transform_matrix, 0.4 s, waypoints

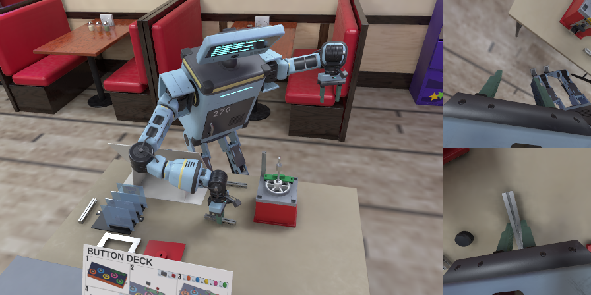R 468 -285 22, 0 0 -100, 65 -76 0, 17. L 378 370 344, 15 -8 -99, -42 -91 0, 62. Base. Camera 1315 -723 1074, -71 39 -58, 51 86 -5
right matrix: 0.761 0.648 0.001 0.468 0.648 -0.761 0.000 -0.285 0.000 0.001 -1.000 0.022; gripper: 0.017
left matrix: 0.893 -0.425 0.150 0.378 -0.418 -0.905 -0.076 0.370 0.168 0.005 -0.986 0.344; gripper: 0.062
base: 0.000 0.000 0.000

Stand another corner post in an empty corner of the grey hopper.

right matrix: 0.761 0.648 0.001 0.468 0.648 -0.761 0.000 -0.285 0.000 0.001 -1.000 0.046; gripper: 0.000
left matrix: 0.893 -0.425 0.151 0.378 -0.418 -0.905 -0.076 0.370 0.169 0.005 -0.986 0.344
